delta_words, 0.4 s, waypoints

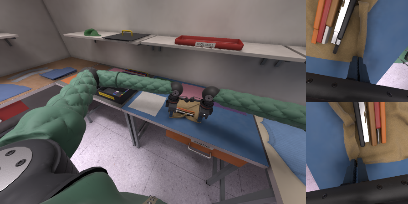R 308 536 439, 0 100 0, 38 0 92, 6. L 125 542 485, -2 100 -5, -22 -5 -98, 2. Base. Camera 1317, 0 66 76, 100 0 0

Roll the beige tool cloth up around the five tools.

R up 1 near 1 tipaway 0 close 6 L up 1 tipaway 0 close 2 B500500500
